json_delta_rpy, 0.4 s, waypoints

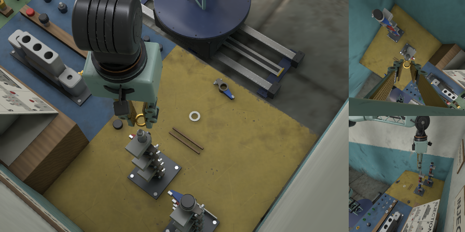R 922 532 372, 0 1 -100, 50 -87 -1, 27. Camera 1136 862 1223, -28 -29 -91, -62 78 -6

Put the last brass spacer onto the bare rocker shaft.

{"arm": {"position": {"x": 18.8, "y": 8.2, "z": -22.6}, "rotation": {"roll": 0.1, "pitch": -0.1, "yaw": 0.0}, "grip": 0.10}}
